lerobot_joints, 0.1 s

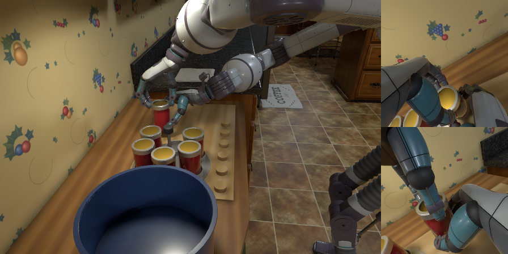R joints 80 8 -83 88 3 -61 137, 777 304 65, 34 72 -60, 90 -43 -1, 58, tips 22 18 153, 29 97 155, 5 96 155. L joints 130 51 -124 103 58 -62 85, 784 310 144, -3 3 -100, -93 -36 1, 60, tips 22 -16 153, 34 -96 155, 9 -95 154. Torso joints 494. Base. Camera 312 1083 551, 36 -79 -50, -92 -40 -4
{"right_j1.pos": 79.9, "right_j2.pos": 8.0, "right_j3.pos": -82.9, "right_j4.pos": 87.6, "right_j5.pos": 3.2, "right_j6.pos": -61.3, "right_j7.pos": 137.5, "right_grip.pos": 49, "right_thumb_x.pos": 21.6, "right_thumb_y.pos": 18.3, "right_thumb_z.pos": 153.2, "right_index_x.pos": 28.8, "right_index_y.pos": 97.1, "right_index_z.pos": 154.9, "right_middle_x.pos": 5.1, "right_middle_y.pos": 96.4, "right_middle_z.pos": 154.7, "left_j1.pos": 129.8, "left_j2.pos": 50.7, "left_j3.pos": -124.1, "left_j4.pos": 103.4, "left_j5.pos": 58.1, "left_j6.pos": -62.2, "left_j7.pos": 85.4, "left_grip.pos": 50, "left_thumb_x.pos": 22.1, "left_thumb_y.pos": -15.5, "left_thumb_z.pos": 153.4, "left_index_x.pos": 33.9, "left_index_y.pos": -96.0, "left_index_z.pos": 154.6, "left_middle_x.pos": 9.0, "left_middle_y.pos": -95.5, "left_middle_z.pos": 154.5, "t1.pos": 493.7, "forward.pos": 0.0, "left.pos": 0.0, "turn_left.pos": 0.0}

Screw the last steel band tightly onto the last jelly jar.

{"right_j1.pos": 79.9, "right_j2.pos": 8.2, "right_j3.pos": -83.4, "right_j4.pos": 87.8, "right_j5.pos": 3.2, "right_j6.pos": -61.1, "right_j7.pos": 137.9, "right_grip.pos": 36, "right_thumb_x.pos": 23.9, "right_thumb_y.pos": 49.5, "right_thumb_z.pos": 146.8, "right_index_x.pos": 28.9, "right_index_y.pos": 76.4, "right_index_z.pos": 151.4, "right_middle_x.pos": 6.8, "right_middle_y.pos": 84.2, "right_middle_z.pos": 151.6, "left_j1.pos": 129.7, "left_j2.pos": 54.5, "left_j3.pos": -124.7, "left_j4.pos": 102.5, "left_j5.pos": 62.0, "left_j6.pos": -47.2, "left_j7.pos": 62.1, "left_grip.pos": 38, "left_thumb_x.pos": 22.5, "left_thumb_y.pos": -36.7, "left_thumb_z.pos": 150.5, "left_index_x.pos": 32.9, "left_index_y.pos": -86.5, "left_index_z.pos": 153.4, "left_middle_x.pos": 9.0, "left_middle_y.pos": -85.9, "left_middle_z.pos": 152.3, "t1.pos": 495.7, "forward.pos": -0.1, "left.pos": 0.0, "turn_left.pos": 0.0}
